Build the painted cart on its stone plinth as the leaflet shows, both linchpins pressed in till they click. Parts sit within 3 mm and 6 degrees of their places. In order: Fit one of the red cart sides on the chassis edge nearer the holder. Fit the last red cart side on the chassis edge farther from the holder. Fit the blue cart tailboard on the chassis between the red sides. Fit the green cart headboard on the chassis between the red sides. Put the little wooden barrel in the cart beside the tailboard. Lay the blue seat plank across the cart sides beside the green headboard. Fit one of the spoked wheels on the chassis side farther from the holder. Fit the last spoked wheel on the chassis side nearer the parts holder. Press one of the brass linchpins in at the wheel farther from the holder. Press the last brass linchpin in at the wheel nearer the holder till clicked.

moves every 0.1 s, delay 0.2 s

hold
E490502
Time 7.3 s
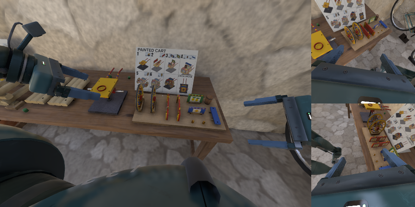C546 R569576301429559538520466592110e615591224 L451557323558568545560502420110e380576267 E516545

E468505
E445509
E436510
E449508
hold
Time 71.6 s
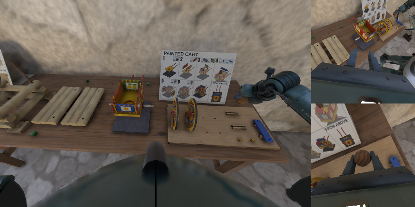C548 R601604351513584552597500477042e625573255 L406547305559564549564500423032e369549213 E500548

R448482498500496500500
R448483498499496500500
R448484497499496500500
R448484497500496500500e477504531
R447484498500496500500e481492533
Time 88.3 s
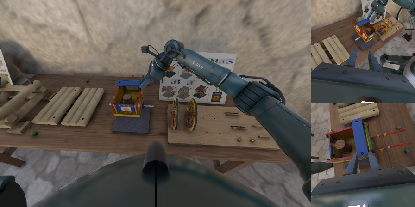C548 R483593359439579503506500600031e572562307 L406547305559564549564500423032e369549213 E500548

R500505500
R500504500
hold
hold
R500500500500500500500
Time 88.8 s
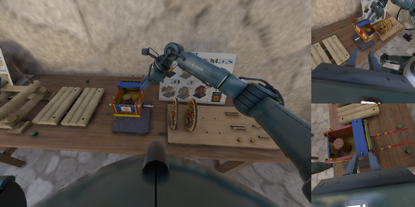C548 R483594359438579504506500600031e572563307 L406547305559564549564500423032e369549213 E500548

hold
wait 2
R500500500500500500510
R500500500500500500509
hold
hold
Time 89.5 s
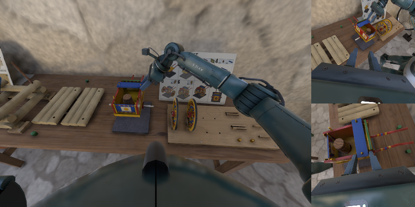C548 R483594359438579504506500600040e572563307 L406547305559564549564500423032e369549213 E500548

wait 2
R506493500
R514486498
R525483492500502501500
R534484485501505501500
R540484481501507502500
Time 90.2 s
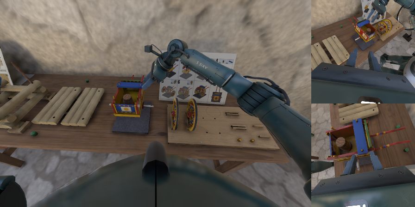C548 R487590358438578504506500600040e575562307 L406547305559564549564500423032e369549213 E500548

R543483479501507502490
R545483477500508502500
R545482477500508503500
R545482477501507503500
R545482477501507502500
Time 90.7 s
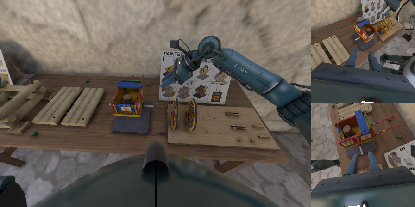C548 R510581347437576514520499598030e599561296 L406547305559564549564500423032e369549213 E500548

R545482477500507502500
R545482477500507502500
R546482477501508502500
R545482477501508503500
R545482477501507503500
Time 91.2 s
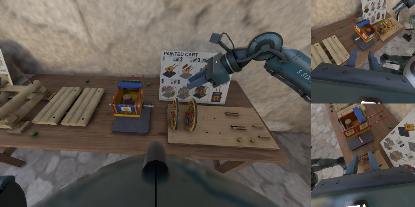C548 R534572335436573524533498594030e620557277 L406547305559564549564500423032e369549213 E500548

R546482478501507502500
R545482478501507502500
R545482477500507502500
R545482477500507502500
R545482477501507502500
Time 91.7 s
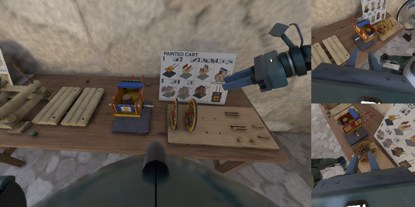C548 R558562323437569535546498589030e634544247 L406547305559564549564500423032e369549213 E500548

R545482477501507502500e491470443
R546482477501508503500
R545483478501508503500
R542484480501507502500
R533487483500505501500
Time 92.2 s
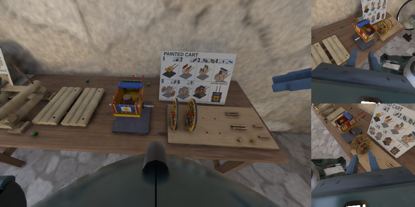C548 R583553311439566545559499581030e632526215 L406547305559564549564500423032e369549213 E500548

R523491488500503501500
R512495494500502501500
hold
hold
R500501501
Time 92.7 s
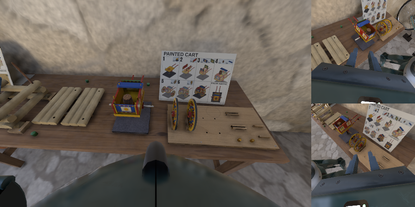C548 R596547304441564550565500576030e626523202 L406547305559564549564500423032e369549213 E500548

hold
B498496498
B494489494
B489481490
B485475487
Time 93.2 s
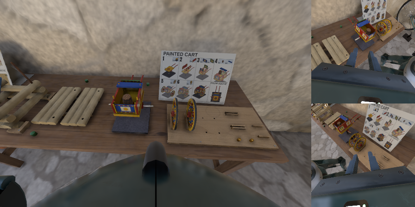C548 R596547304442564550565500576030e627523202 L406548305559564549564500423032e369549213 E500548

B482471484
B480469483
B480468483
B482470484
R500500500 B485474486
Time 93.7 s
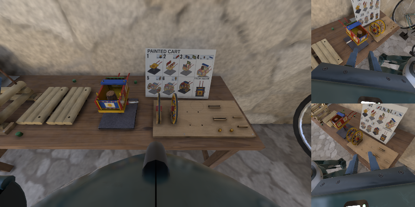C548 R596548304441564550565500576030e625523204 L406547305559564549564500423032e368549213 E500548

B488480489
B492487493
B496494497
hold
hold
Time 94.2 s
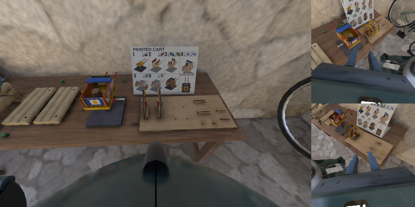C548 R596548304441564550565500576030e626523203 L406547305559564549564501423032e369549213 E500548

hold
hold
hold
L510506503500497500500
L520513508499493500500
L524519518499489500500
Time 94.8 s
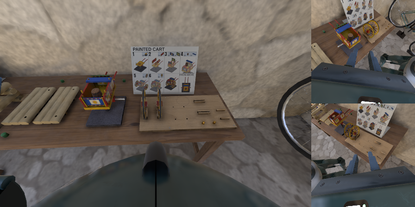C548 R596548304441564550565500576030e627523202 L406547305559564549564500423032e369549213 E500548

L523523527499487500500
L519525536499487500500
L516524543499487500500
L518522544499488501500
L523521543500489501500
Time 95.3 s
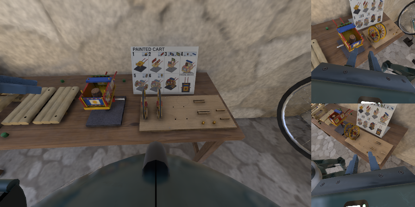C548 R596547304441564550565500576030e627523202 L417558317549565558577499436032e368545217 E500548

L528520539500489500500
L533518535499489500500
L537517530499490501500
L541517527500491501500e512492558
L544516521500491500500
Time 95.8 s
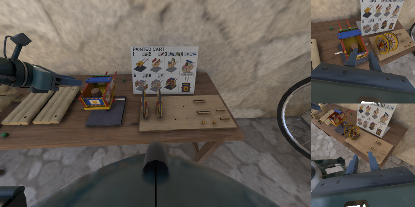C548 R596547304441564550565500576030e627523202 L431569338536567566588499453032e366539242 E500548

L545515516500490500500
L547516509499490500500
L547516504499491500500
L546517497500491500500
L545518491500490500500e541508549
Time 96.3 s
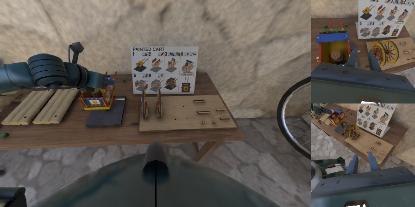C548 R596548304441564550565500576030e627523202 L455578348523568570595499469032e376537274 E500548

L543520485499489500500e547508545
L540521480499488501500e549512541
L533523474499488501500e548518533
L526524472499487500500e545518526
L517521474499489500500
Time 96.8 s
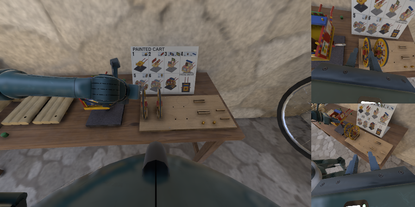C548 R596548304441564550565500576030e626523202 L478588342509568572599500487032e399542299 E500548

L509515481499492500500e526509510
L503508490500495500500e513500506
L500503497500498500500e505499502
hold
hold
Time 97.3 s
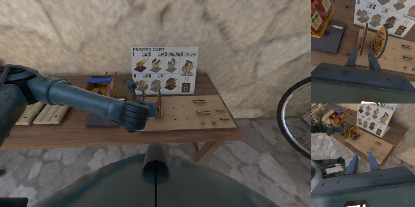C548 R596548304441564550565500576030e627523202 L487597331497569572600500505032e416548307 E500548

hold
hold
L499508508
L499515516
L499519520
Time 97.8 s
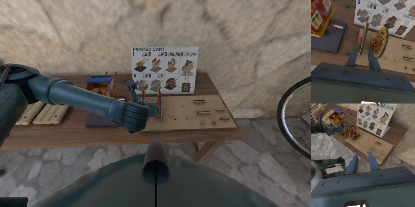C548 R596548304441564550565500576030e627523202 L487598331497569572600500505032e416548307 E500548

L499520521
L499517518
L499514514
L500508508
hold
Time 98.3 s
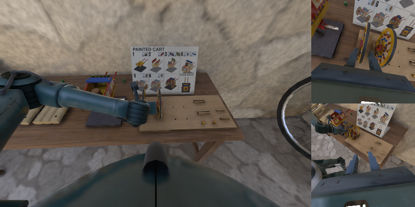C548 R596548304441564550565500576030e627523202 L486607341496569572600500505032e415552306 E500548

hold
L500500500499501500468
hold
L500500501500500500500
hold
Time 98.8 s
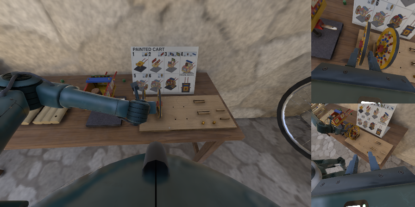C548 R596548304441564550565500576030e627523202 L486609343497570571600500504025e415553306 E500548

hold
hold
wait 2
L500490499
L500480499
L499474500e496484501
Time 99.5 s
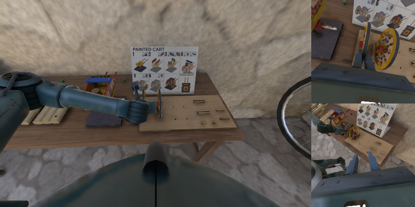C548 R596548304441564550565500576030e627523202 L486609343497570572600500504009e415553306 E500548

L497471500e497480501
L492464501
L485457501
L477455501
L471457501
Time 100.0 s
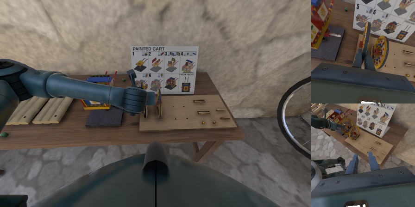C548 R596547304441564550565500576030e627523202 L485594343497570572600500504009e412543306 E500548

L467459503
L465461505e466480475
L462464507e468481472
L460467507
L457471505
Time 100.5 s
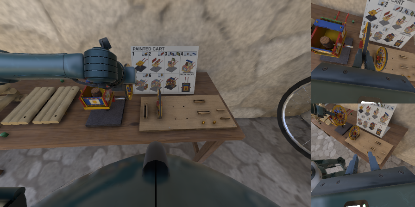C548 R596547304441564550565500576030e627523202 L469571344497570571600500504009e396532296 E500548

L455473502
L453477499
L452480497
L450485499
L449491502
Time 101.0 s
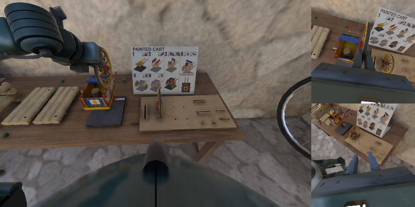C548 R596548304441564550565500576030e627523202 L445556346497570571600500504009e379529277 E500548

L448499503
L449507503
L452517503501499500500
L456525503
L461533502
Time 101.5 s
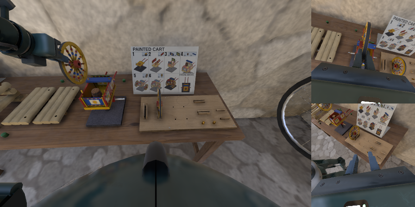C548 R596548304441564550565500576030e627523202 L418553347497570571600500504009e369535256 E500548

L466540502
L473545502
L479548501
L484550501
L488551500
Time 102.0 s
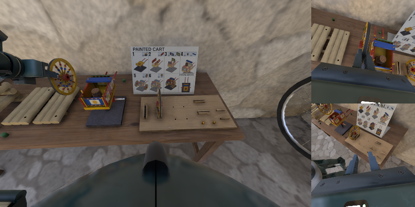C548 R596547304441564550565500576030e627523202 L398572348496569572600500505009e366539242 E500548

L491550500
L494547500
L497538500
L499527500
L500513500
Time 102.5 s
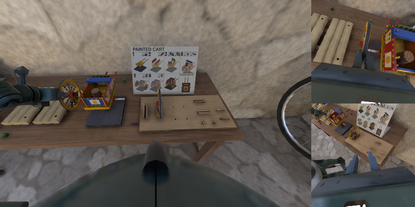C548 R596548304441564550565500576030e627523202 L391599348496569572600500505009e366541241 E500548

L500504500
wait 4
L500499500
hold
L500499501
hold
L500499500
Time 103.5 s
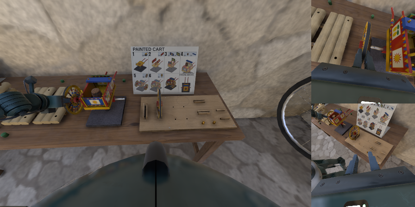C548 R596548304441564550565500576030e627523202 L391606348496569572600501505009e366542243 E500548

hold
L502501500
L504502501
L505503501
L505503502499501500500
L506503501
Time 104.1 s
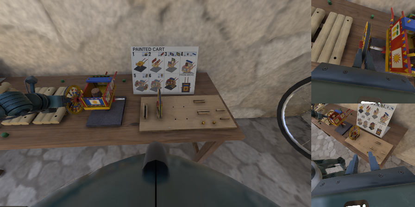C548 R596548304441564550565500576030e627523202 L392606348496569572600500505009e366542244 E500548

L506501501500500499500
L506500501
L505500501
L505500500
L505500500
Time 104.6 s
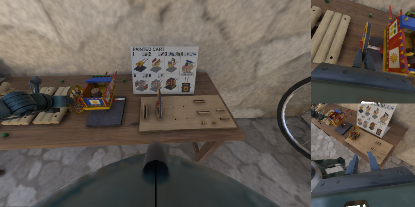C548 R596548304441564550565500576030e627523202 L395607349497570571600500504009e367543246 E500548

L505500500
L506499500
L506499501
L506499501
L506499500
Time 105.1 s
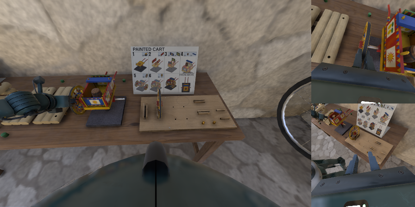C548 R596548304441564550565500576030e627523202 L398607349497570571600500504009e367543247 E500548

L505499500
L505499500
hold
hold
hold
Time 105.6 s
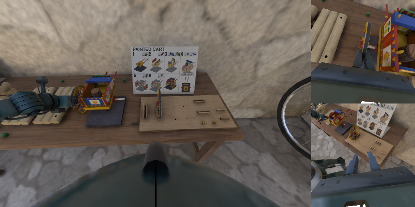C548 R596548304441564550565500576030e627523202 L400607349497570571600500504009e367544248 E500548

L507499501
L513500501
L516500501
L514500500
L511500500
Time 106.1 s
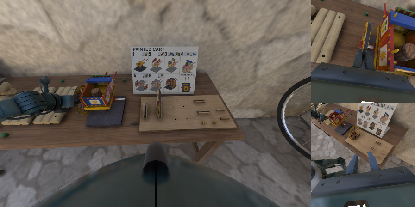C548 R596548304441564550565500576030e627523202 L403607349497570571600500504009e367544250 E500548

L508500500
L504500500
hold
L500500500
hold
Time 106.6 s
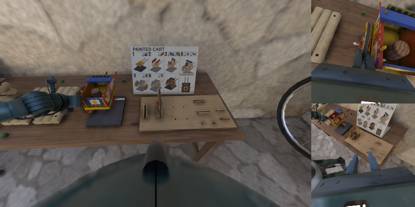C548 R596548304441564550565500576030e627523202 L408607349497570571600500504009e368545253 E500548

hold
hold
L500501500
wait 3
L500500500500500500510
L500500500500500500507
hold
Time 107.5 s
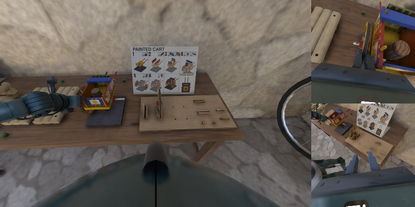C548 R596548304441564550565500576030e627523202 L408608350497570571600500504011e368545253 E500548

hold
hold
hold
hold
L500493492
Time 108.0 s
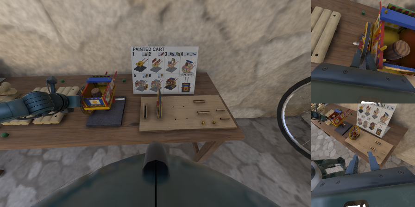C548 R596548304441564550565500576030e627523202 L408608350497570571600500504016e368545253 E500548

L501485484
L500479480
L500476483
L502466490
L505457497
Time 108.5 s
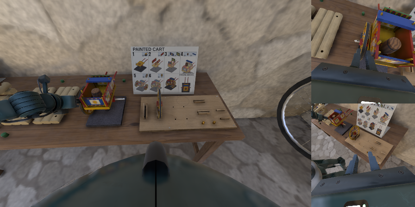C548 R596548304441564550565500576030e627523202 L409601343497570572600500504016e367543247 E500548

L512454504
L522458510499500500516
L536472514
L546489515500500500500e511499550
L551501513
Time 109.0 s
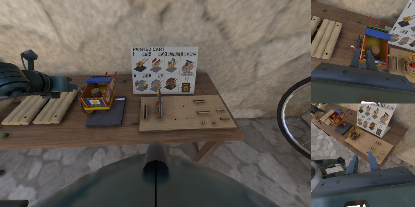C548 R596548304441564550565500576030e627523202 L416579344497570571600499504023e367541247 E500548

L552507509
L553512504
L552514500
L552515495
L551516491e536510541
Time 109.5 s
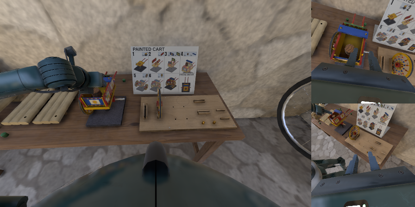C548 R596547304441564550565500576030e627523202 L444581349497570571600499505032e376542274 E500548

L550516486e539509538
L549516482500500501500
L547517478
L545517476500500500500
L546515479e548509525
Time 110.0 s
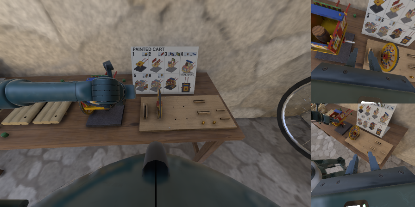C548 R596548304441564550565500576030e627523202 L471590342497570571600500505032e396549296 E500548

L548513483e554492526
L549509489e557477524
L548507493e558475518
L539504496500500500500e547479511
L528502497e533489505
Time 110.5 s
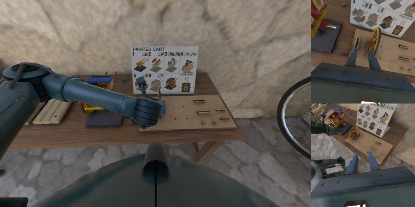C548 R596548304441564550565500576030e626523202 L497597333497570572600500505032e423549309 E500548

L514500498
hold
hold
L500500500
L501501502
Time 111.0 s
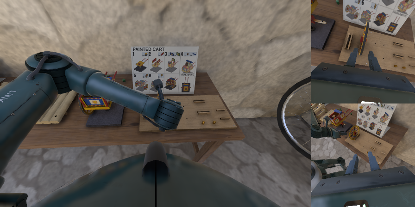C548 R596548304441564550565500576030e627523202 L507598332497570572600500505032e438543312 E500548

L500507509
L499514516
L499518520500501500500
L499519520
L499517518
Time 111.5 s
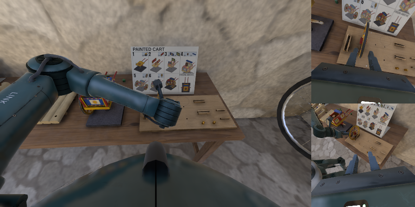C548 R596548304441564550565500576030e627523202 L507602336497570572600500505032e437545312 E500548

L499514514
L500508508
hold
hold
L500500500500500500468
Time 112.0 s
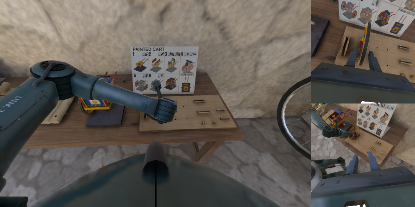C548 R596548304441564550565500576030e627523202 L506609344497570572600500504032e436548312 E500548

L500500500
hold
hold
hold
hold
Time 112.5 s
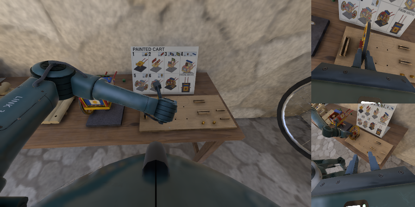C548 R596548304441564550565500576030e627523202 L506609344497570572600500504010e436548312 E500548

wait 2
L500491500
L500482500
L496477501
L490479502
L477484505e476487497
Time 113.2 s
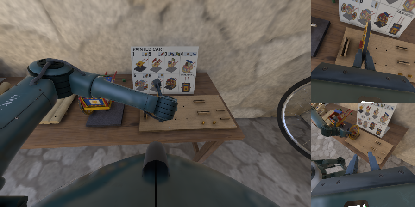C548 R596548304441564550565500576030e627523202 L506605343497570571600500504009e436546312 E500548

L464489507e465486494
L455493509e455488490
L452497510
L451500511
L452504510
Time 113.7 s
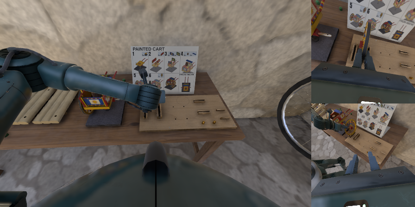C548 R596547304441564550565500576030e627523202 L492597346497570571600500504009e421540309 E500548

L456510509e462500479
L462517507e471502482
L476520505
L489520502
L497512501
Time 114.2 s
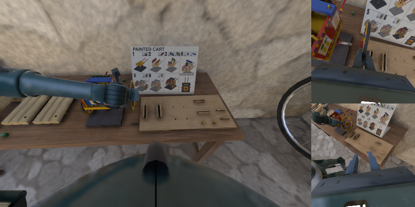C548 R596547304441564550565500576030e627523202 L468601351497570572600500504009e399539299 E500548

hold
L501500500
hold
L500500500
L498500499
L496501499501500501500
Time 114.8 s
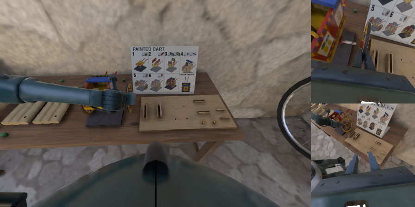C548 R596547304441564550565500576030e627523202 L465606352497570572600500504009e398542298 E500548

L495502499
L494502499
L494501499
L494500499
L495499500
